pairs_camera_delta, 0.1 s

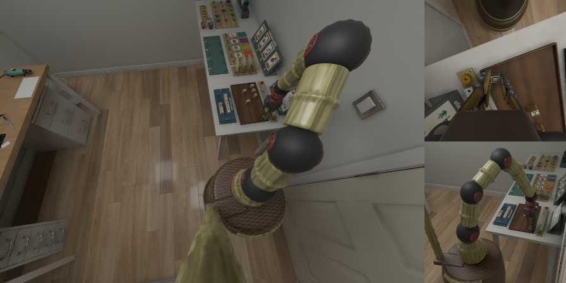R 353 -176 966, 0 36 93, -99 -16 6, 21. Base. Camera 869, 0 -37 -93

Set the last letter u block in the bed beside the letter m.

position x=+0 y=-3 z=-9 rotation rx=-0.1 ry=+0.4 rz=-0.2 grip=-10 | base forward=+0 left=+0 turn_left=+0.0
